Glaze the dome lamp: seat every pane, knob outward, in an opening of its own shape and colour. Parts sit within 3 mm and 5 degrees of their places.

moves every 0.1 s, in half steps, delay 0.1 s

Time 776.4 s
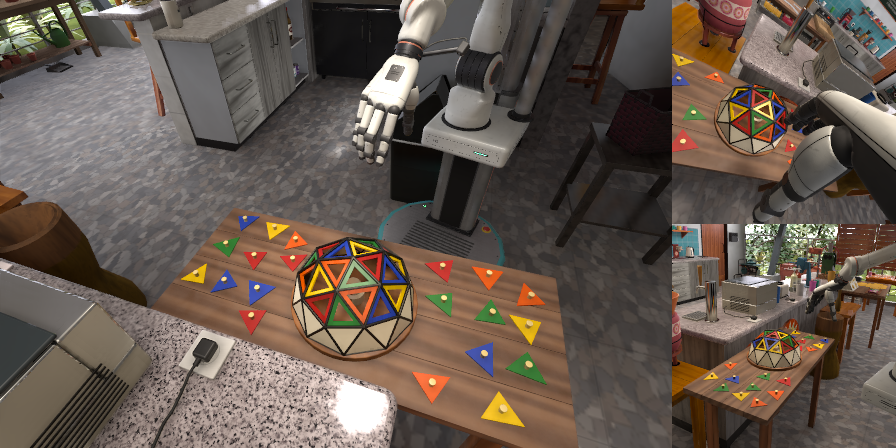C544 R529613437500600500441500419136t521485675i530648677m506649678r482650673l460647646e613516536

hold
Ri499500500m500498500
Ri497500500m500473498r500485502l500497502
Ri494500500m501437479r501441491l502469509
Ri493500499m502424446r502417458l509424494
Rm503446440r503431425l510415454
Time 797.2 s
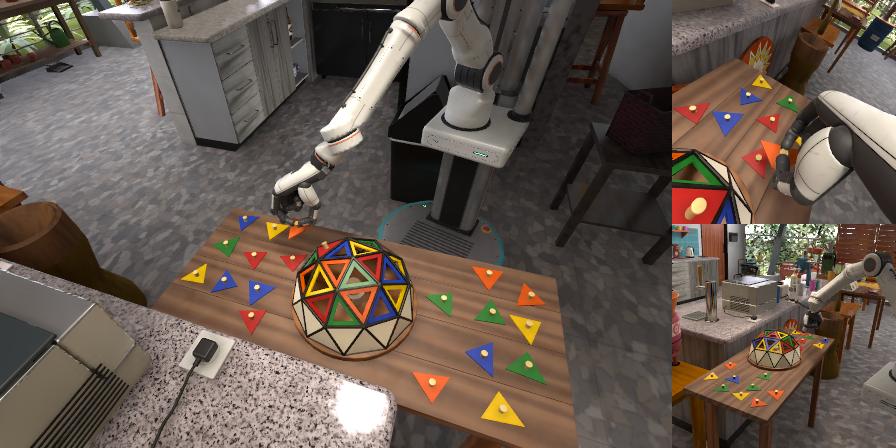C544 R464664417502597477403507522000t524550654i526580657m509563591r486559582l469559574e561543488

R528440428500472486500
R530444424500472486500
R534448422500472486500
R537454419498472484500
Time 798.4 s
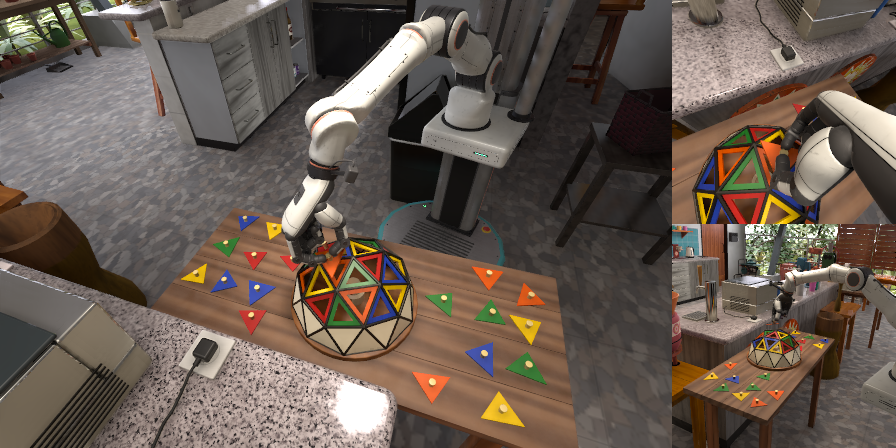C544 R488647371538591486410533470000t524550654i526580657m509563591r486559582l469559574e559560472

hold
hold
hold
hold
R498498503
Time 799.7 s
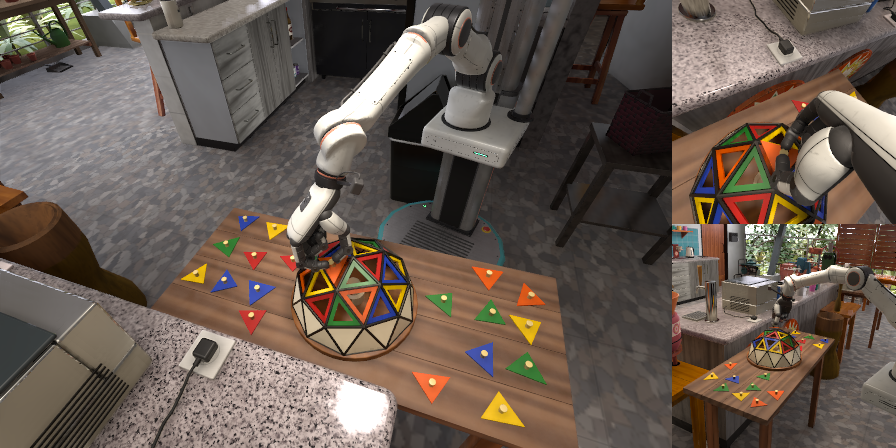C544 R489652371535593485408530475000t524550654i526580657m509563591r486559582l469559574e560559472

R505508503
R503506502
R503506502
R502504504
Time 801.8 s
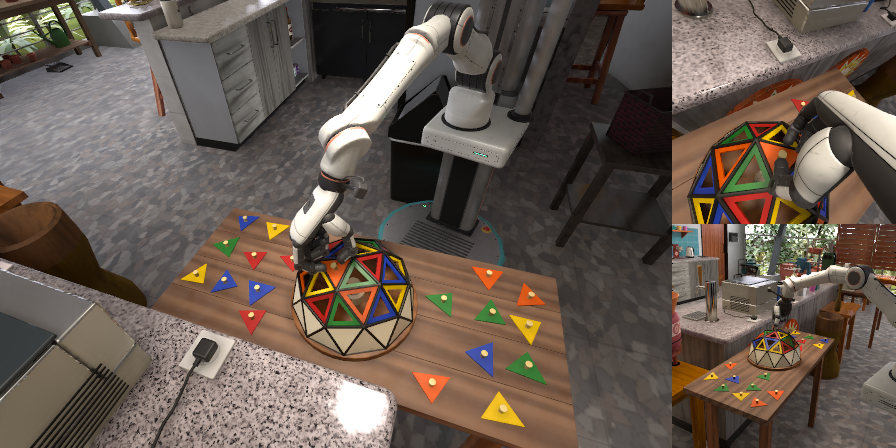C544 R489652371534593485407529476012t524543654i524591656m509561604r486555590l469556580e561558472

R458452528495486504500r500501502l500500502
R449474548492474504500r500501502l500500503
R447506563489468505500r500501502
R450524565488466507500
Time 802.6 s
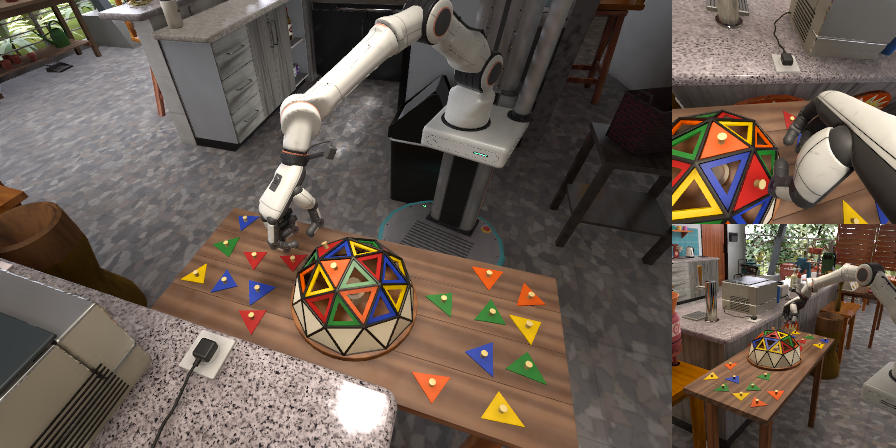C544 R470653392532594488424518438013t524542654i524591656m509561605r486557594l470555584e551556484

R469556551489464505500
R471560548489464505500
R473562545489466505500
R475564541489466505500
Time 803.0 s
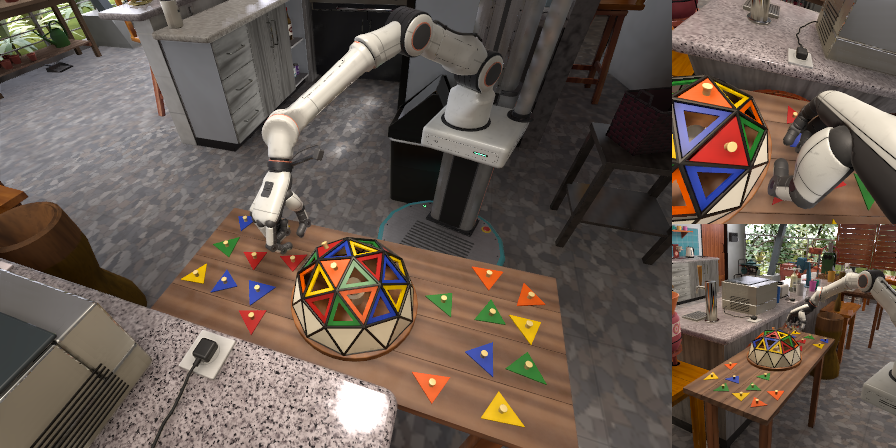C544 R463666402530595489443509418013t524542654i524591656m509561605r486557594l470555585e542564489

R478570538491464506500
R481578533492464504500
R486576525493472503500
R491570518494484501500
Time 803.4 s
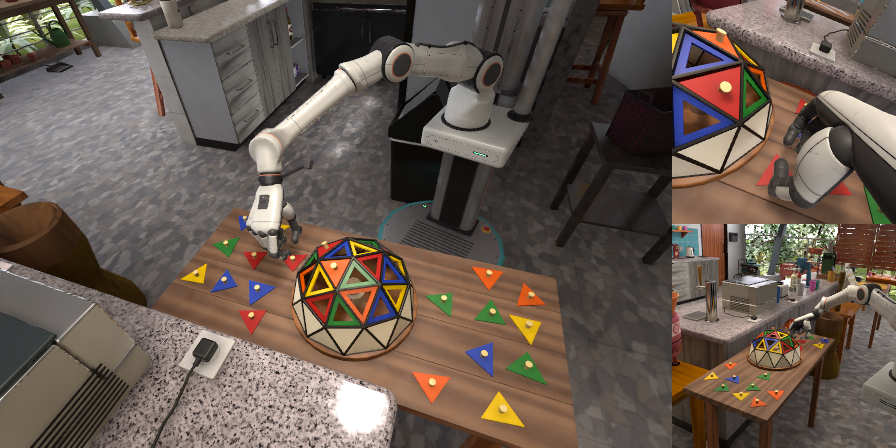C544 R458682410530595492467502406013t524542654i524591656m509561605r486557594l470555585e533581491

R498548511496492502500
R501520506
hold
hold
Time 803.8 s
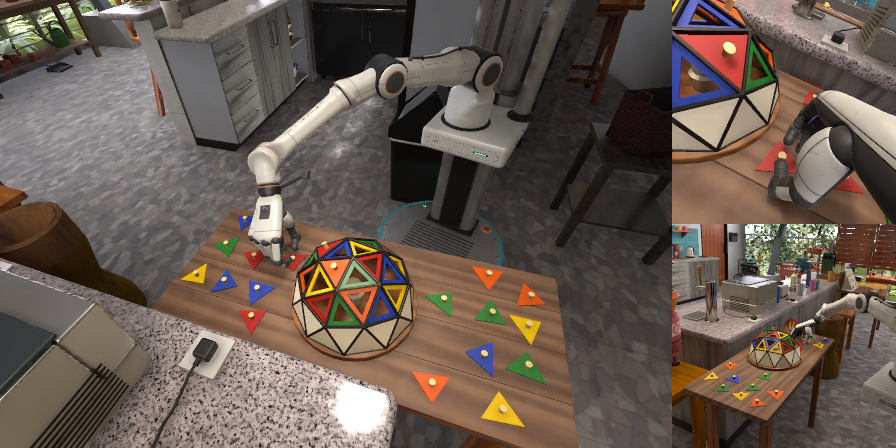C544 R457691412529595491473500404013t524542654i524591656m509561605r486557594l470555585e529593492

hold
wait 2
R504496498
hold
hold
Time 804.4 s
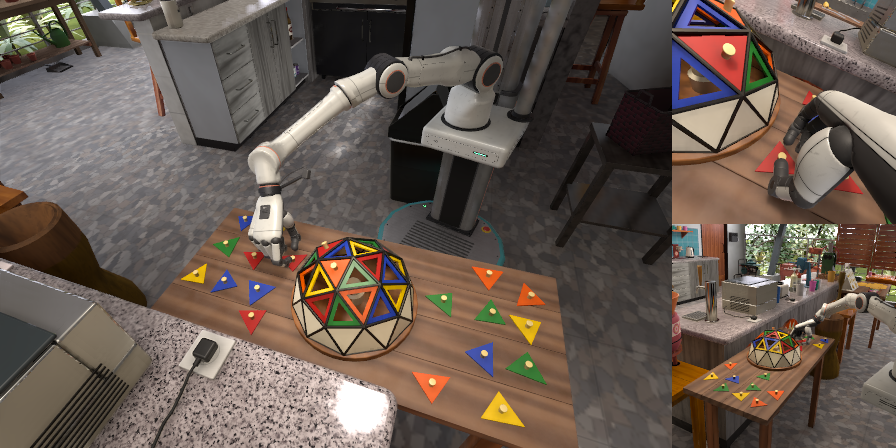C544 R457690411529595491472500404013t524542654i524591656m509561605r486557594l470555585e530592492

hold
R502508501
R502518501t500503500i500497500
R502520501t500505500i500495500
R502514501i501495500
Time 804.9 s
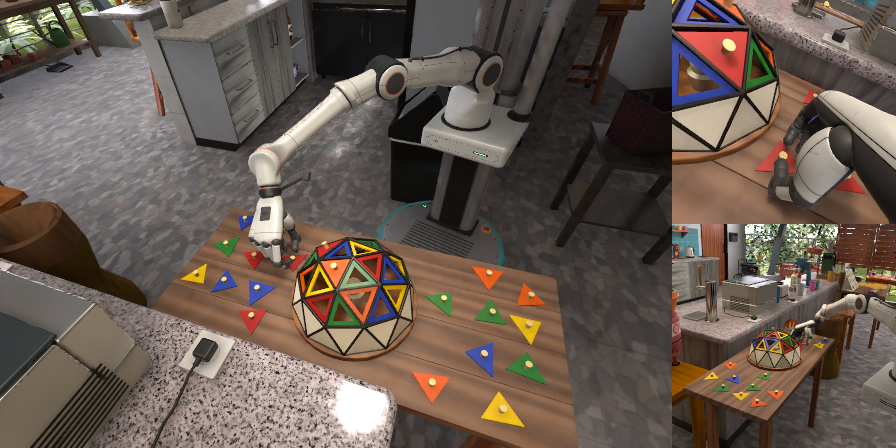C544 R457693411529595491472500404012t524543654i524591656m509561605r486557594l470555585e529594492

Rt500503500i501495500
R502500501500500500500t500502500i501495500
Rt500502500i500495500
Rt500503500i500495500
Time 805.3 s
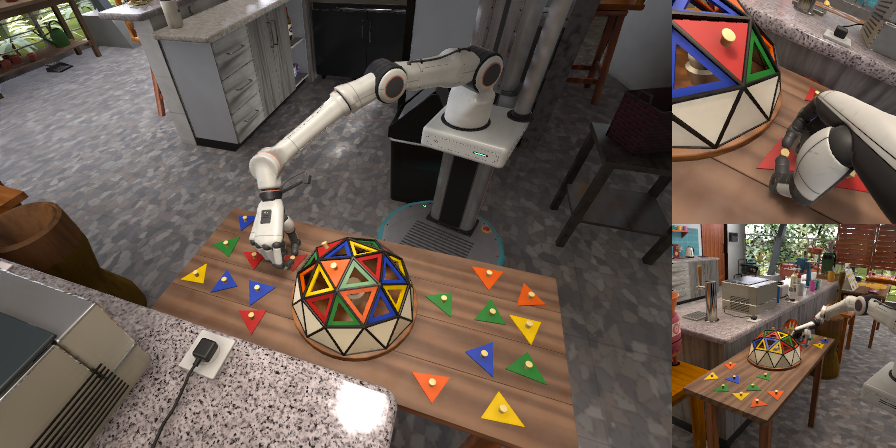C544 R457695411529595491472500404004t524547654i526585657m509561605r486557594l470555585e529596492

Rt500503500i500495500
Rt500499500i500499500
Rt500501499i500498498r500500499l500500499
Rt501503498i501497497m500500496r500500496l500500496
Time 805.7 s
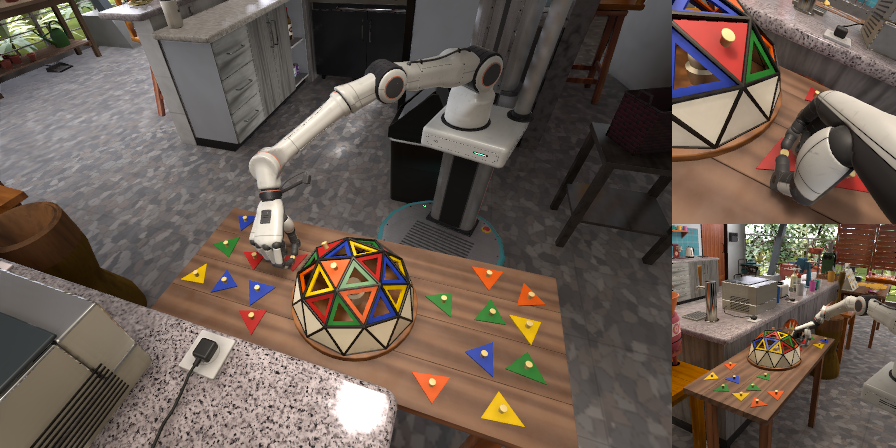C544 R457695411529595491472500404002t524548655i526581657m509561605r486557594l470555584e529596492

R503496499l501500496
R503486499t500504499i500496499m500500495r500500496l501501496
R503472502m500500495r500500496l501501496
R506450502499498502500r500500496
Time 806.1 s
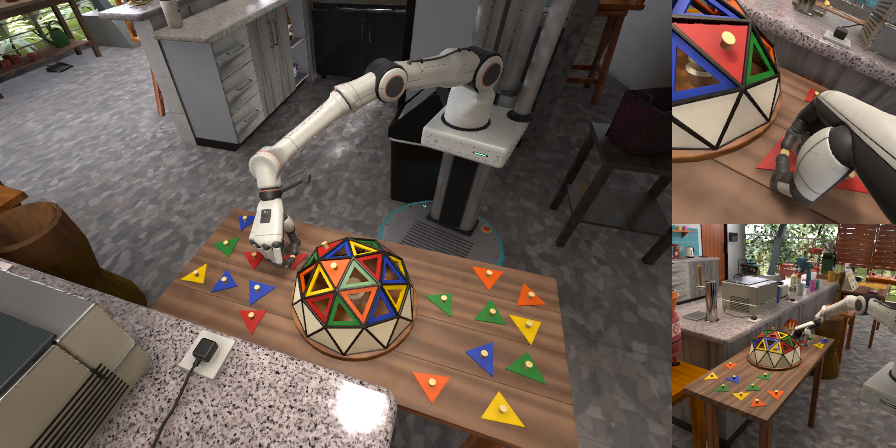C544 R457693411529595491472500404000t524549654i526580656m509562600r486557589l470556580e529595492

R507430500499496502500m500500496r500501496l500501497
R514410500496490507500m500500496r499501496l500501497
R523398501492482512500
R531398501492476516500m500501497r499501498l500501498
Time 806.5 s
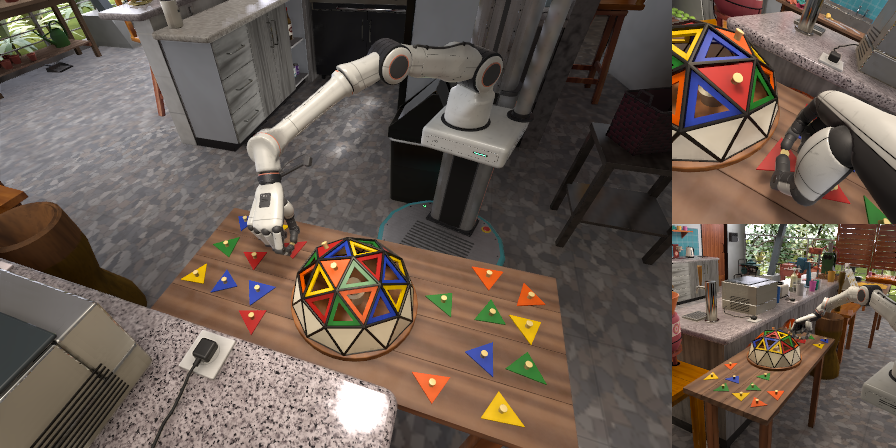C544 R459677411526596490477496403000t524549654i526580657m509562594r486557584l470558575e531583493

R533406500492472519500
R536412500491470521500m500501498r500502499
R540414500491468521500
R546416499494468520500r500502499
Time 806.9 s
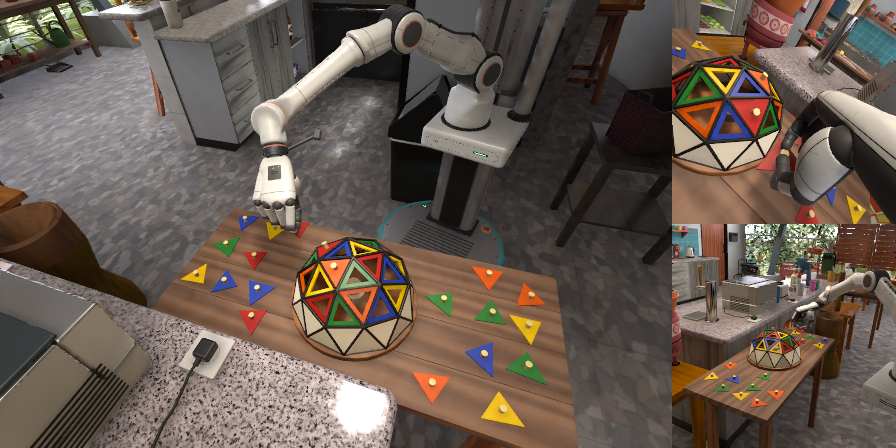C544 R465657411512598487499487401001t524549654i526580657m509563591r486559582l469558574e538564495

R552418498496468521500
R556424498496468521500
R560428499496470521500
R567434496498470521500
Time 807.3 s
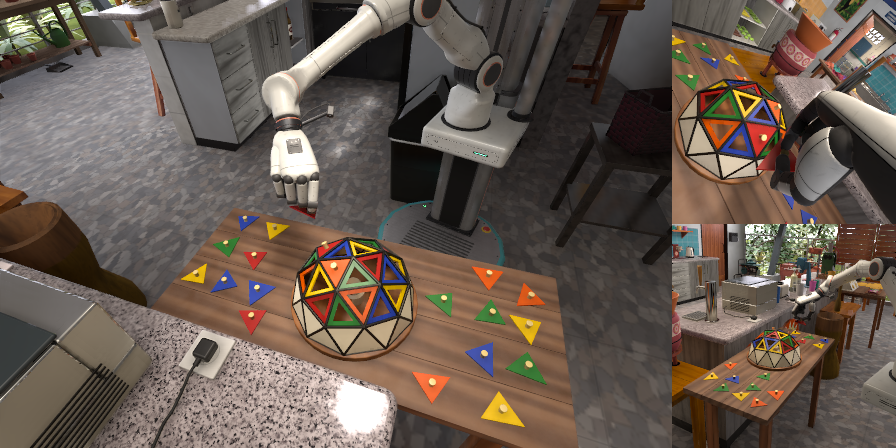C544 R474642410500599485521485403001t524549654i526580657m509563591r486560582l469558574e548549498

R575438494500468522500
R582450496500468522500
R587462495500470522500
R591480493503470521500
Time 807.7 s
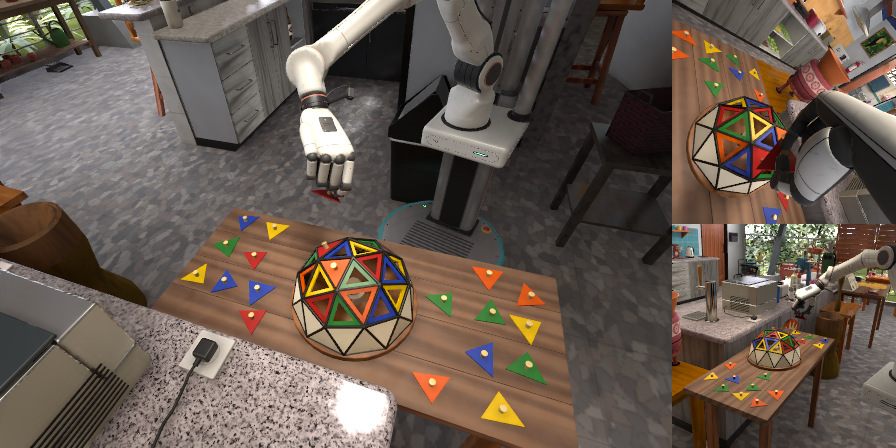C544 R491628409484597481548491413001t524549654i526580657m509563591r486560582l469558574e561536501

R591496493505470522500
R592516491504470524500
R589530492505472525500
R582546492506472523500
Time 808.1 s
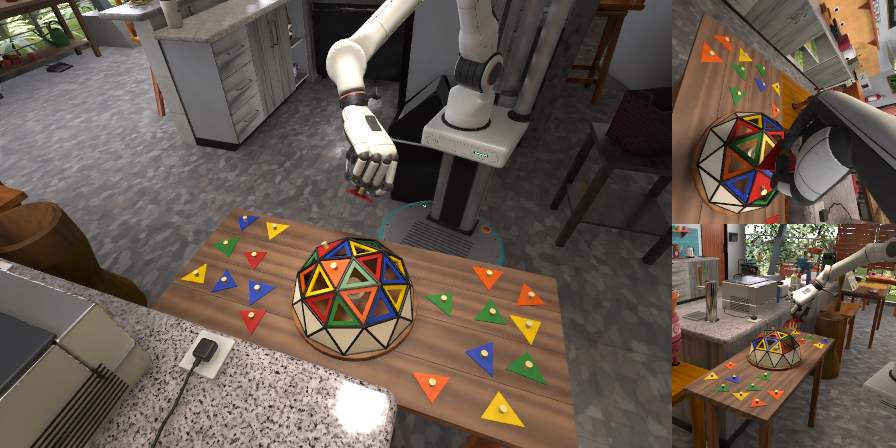C544 R508628407472594479564502423001t524549654i526580657m509563591r486560582l469558574e575527503

R573556491506472523500
R563566491508472524500
R557572490508474524500
R549582487507476522500
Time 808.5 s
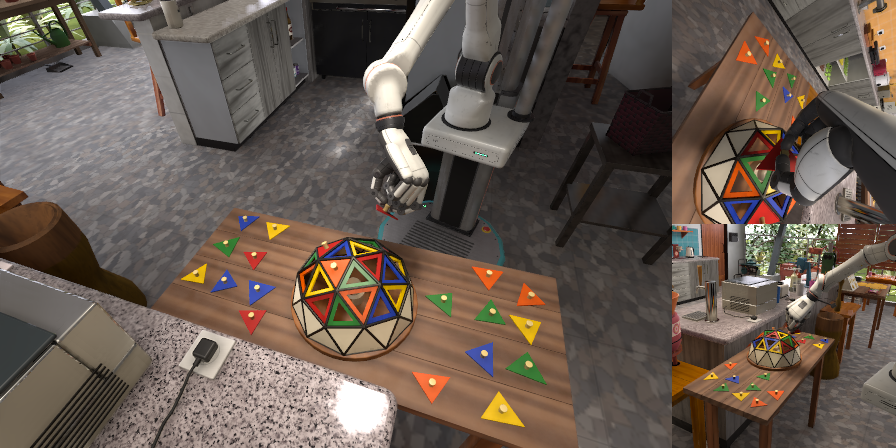C544 R524642404457587476578522441001t524549654i526580657m509563591r486560582l469558574e582525502

R539588485507480519500
R518578483505488511500
R502562482502494504500
R495532489499498502500
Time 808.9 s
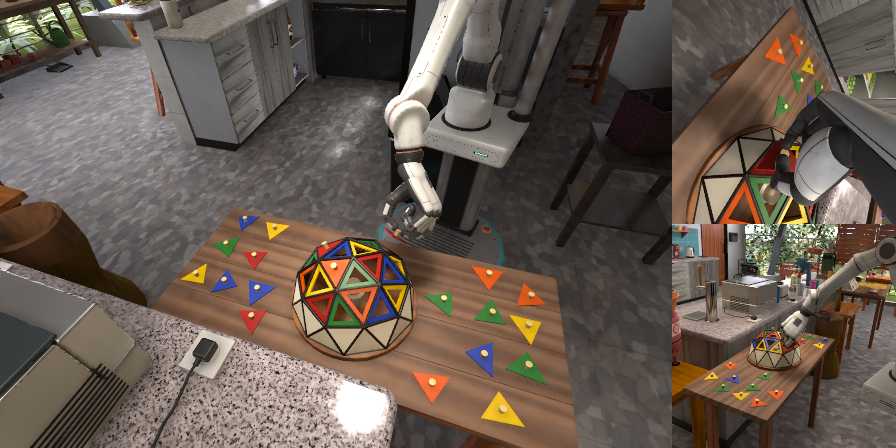C544 R530660400450583475581534452001t524549654i526580657m509563591r486560582l469558574e582528494

hold
hold
hold
hold
